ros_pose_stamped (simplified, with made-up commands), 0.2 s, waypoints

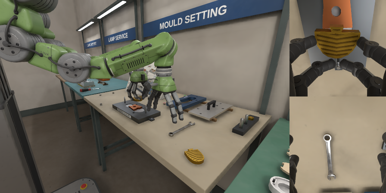R 426 -397 101, 0 0 -100, 0 100 0, 126, tips 18 -74 147, 18 74 147, -18 74 147, -18 -74 147. L 472 -161 101, 0 1 -100, 100 -5 0, 56, tips 18 34 147, 18 -38 147, -18 -10 141, -18 11 141. Base. Camera 60 -765 325, 57 77 -29, 80 -60 -3
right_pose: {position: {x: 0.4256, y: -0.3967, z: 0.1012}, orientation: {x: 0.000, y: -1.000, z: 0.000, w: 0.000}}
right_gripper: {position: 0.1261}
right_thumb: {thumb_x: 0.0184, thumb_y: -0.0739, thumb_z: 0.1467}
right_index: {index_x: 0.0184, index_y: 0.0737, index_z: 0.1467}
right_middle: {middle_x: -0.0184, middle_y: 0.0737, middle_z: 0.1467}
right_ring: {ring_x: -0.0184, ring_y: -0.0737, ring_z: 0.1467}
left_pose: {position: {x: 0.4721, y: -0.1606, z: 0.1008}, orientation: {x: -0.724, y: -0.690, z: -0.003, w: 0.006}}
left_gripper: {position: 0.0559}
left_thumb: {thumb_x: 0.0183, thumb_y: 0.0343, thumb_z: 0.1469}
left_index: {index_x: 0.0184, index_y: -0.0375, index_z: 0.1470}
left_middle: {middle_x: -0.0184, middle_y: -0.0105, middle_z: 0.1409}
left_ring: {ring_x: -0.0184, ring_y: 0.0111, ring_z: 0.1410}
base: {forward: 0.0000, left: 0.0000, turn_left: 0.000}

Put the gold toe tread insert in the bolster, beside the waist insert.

right_pose: {position: {x: 0.4255, y: -0.3964, z: 0.1012}, orientation: {x: 0.000, y: -1.000, z: 0.000, w: 0.001}}
right_index: {index_x: 0.0184, index_y: 0.0736, index_z: 0.1467}
right_middle: {middle_x: -0.0184, middle_y: 0.0736, middle_z: 0.1467}
left_pose: {position: {x: 0.4722, y: -0.1720, z: 0.0708}, orientation: {x: -0.703, y: -0.711, z: 0.001, w: 0.002}}
left_gripper: {position: 0.0408}
left_thumb: {thumb_x: 0.0183, thumb_y: 0.0213, thumb_z: 0.1439}
left_index: {index_x: 0.0184, index_y: -0.0185, index_z: 0.1430}
left_middle: {middle_x: -0.0184, middle_y: -0.0184, middle_z: 0.1439}
left_ring: {ring_x: -0.0184, ring_y: 0.0191, ring_z: 0.1440}
base: {forward: -0.0002, left: -0.0002, turn_left: 0.000}
